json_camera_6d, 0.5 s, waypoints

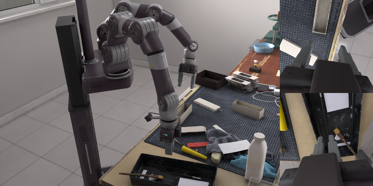R 119 230 1163, 7 89 45, -34 45 -83, 14. L 262 -43 1646, -11 98 16, -86 -18 49, 65. Camera 858, -7 -89 -45
{"right": {"position": [0.119, 0.230, 1.163], "rotation": [0.937, 0.098, -0.335, -0.343, 0.446, -0.827], "gripper": 0.014}, "left": {"position": [0.262, -0.043, 1.646], "rotation": [-0.504, 0.086, -0.859, -0.857, -0.175, 0.485], "gripper": 0.065}}

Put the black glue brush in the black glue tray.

{"right": {"position": [0.117, 0.203, 1.149], "rotation": [0.938, 0.104, -0.332, -0.342, 0.448, -0.826], "gripper": 0.050}, "left": {"position": [0.262, -0.042, 1.646], "rotation": [-0.504, 0.086, -0.859, -0.857, -0.175, 0.485], "gripper": 0.065}}
